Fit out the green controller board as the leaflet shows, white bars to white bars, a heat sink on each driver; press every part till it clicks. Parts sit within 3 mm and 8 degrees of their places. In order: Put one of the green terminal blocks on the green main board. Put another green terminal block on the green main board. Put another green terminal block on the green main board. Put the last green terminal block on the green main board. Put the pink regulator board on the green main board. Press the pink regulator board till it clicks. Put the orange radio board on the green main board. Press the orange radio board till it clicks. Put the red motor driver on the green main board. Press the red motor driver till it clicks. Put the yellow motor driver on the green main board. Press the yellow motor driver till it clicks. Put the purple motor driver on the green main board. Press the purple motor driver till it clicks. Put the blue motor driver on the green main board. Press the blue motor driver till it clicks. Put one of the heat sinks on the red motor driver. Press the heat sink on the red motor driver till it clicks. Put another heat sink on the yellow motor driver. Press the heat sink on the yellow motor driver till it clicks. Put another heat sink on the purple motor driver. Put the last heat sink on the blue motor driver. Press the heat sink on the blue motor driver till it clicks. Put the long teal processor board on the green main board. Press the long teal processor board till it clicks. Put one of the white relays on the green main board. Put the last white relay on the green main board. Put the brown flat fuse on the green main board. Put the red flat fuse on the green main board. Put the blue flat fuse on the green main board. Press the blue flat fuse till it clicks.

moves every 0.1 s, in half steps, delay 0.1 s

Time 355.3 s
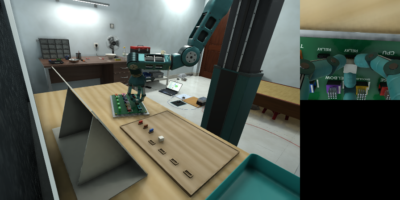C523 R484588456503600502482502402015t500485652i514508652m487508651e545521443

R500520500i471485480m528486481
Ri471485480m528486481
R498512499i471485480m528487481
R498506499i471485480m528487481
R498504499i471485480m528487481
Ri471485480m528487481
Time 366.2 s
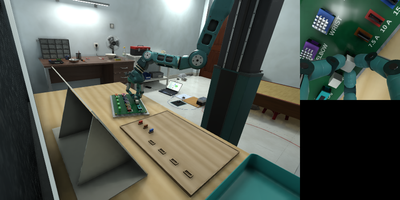C523 R481588466501600499595499530015t500484651i514508652m486508652e560525450

R500518500i474483481m527482480
R500522500i474483481m527482480
Ri474483481m527482480
Ri474483481m527482480
R500510500i474483482m527482480
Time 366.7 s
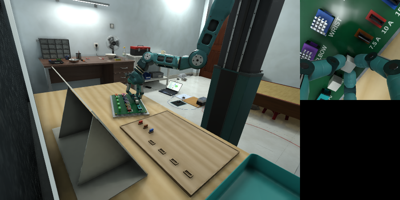C523 R481589466501600499595500530015t500484651i514508652m486508652e559525451

R500504500i474483482m527482480
Ri474483482m527482480
Ri474483481m527482479
Ri474483481m527482480
Ri474483481m527482479
Rt500516492i480486487m521486486
Rt500505497i493495496m508495496
Rt500499500i501500500m499500500
Rt500499500
Rt500498500i501501500m499501500
Rt500498500i502501500m499501500
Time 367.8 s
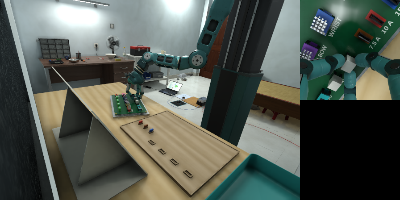C523 R481590466501600499595499530019t500482652i515509652m484509652e559525451

Rt500495500i505503500m496503500
Rt500495500i505503500m495503500
hold
hold
hold
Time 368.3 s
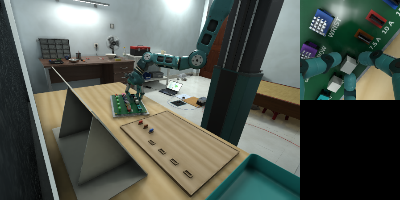C523 R481590466501600499595499530030t500477652i521512652m480512652e559525451

hold
R499474497t500503500i496498500m504498500
R502450489500494500500t500503500
R512450454500472500500t500503500
R524464412500448500500t500503501i496498500m504498500
